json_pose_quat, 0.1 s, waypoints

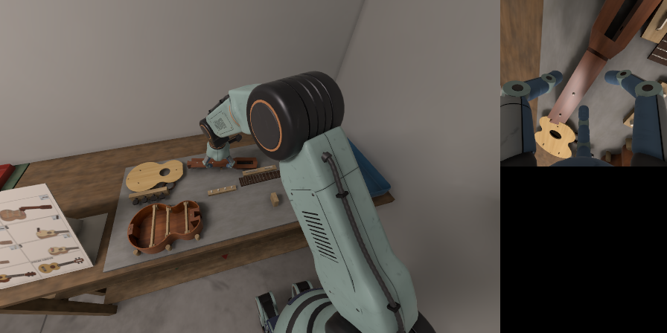R 587 182 77, 30 3 -95, -93 21 -29, 68, tips 0 -42 147, 37 21 146, -36 21 147. Base. Camera 48 190 667, 62 -16 -77, -26 -97 0
{"arm": {"position": [0.587, 0.182, 0.077], "rotation": [0.127, -0.622, 0.768, -0.085], "gripper": 0.068, "thumb": [0.000, -0.042, 0.147], "index": [0.037, 0.021, 0.146], "middle": [-0.036, 0.021, 0.147]}, "base": [0.000, 0.000, 0.000]}

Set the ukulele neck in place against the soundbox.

{"arm": {"position": [0.589, 0.181, 0.077], "rotation": [0.131, -0.625, 0.764, -0.090], "middle": [-0.037, 0.021, 0.147]}}
